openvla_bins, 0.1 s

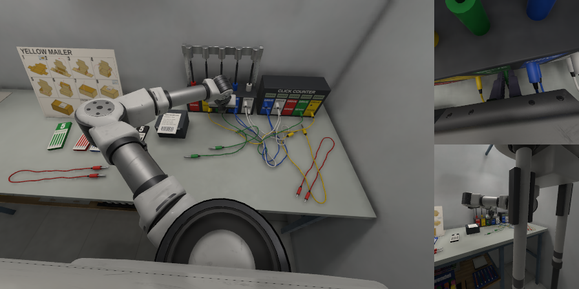R 25 -171 787, 4 11 99, 100 4 -5, 10. Base. Head 4 54. Camera 582, 0 -59 -81

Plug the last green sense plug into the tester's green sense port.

128 128 128 129 128 128 58 128 128 128 128 128
